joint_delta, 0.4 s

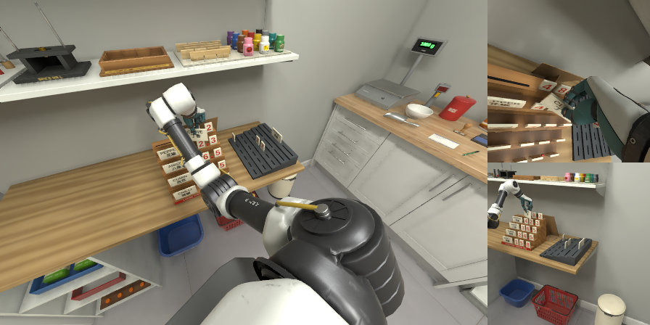R joints 49 3 80 -22 -97 30, 613 -322 279, 3 -3 -100, 76 -65 4, 2, tips 15 39 124, 24 56 125, 6 55 125, -10 42 56, -22 42 51. Torso joints 441. Base. Head -45 46. Camera 51 -60 686, 49 -49 -72, -70 -71 0

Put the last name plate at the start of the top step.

R586448336557621406499t501511496i499495498m500495498r500500500l501500500 B500500500 E501500
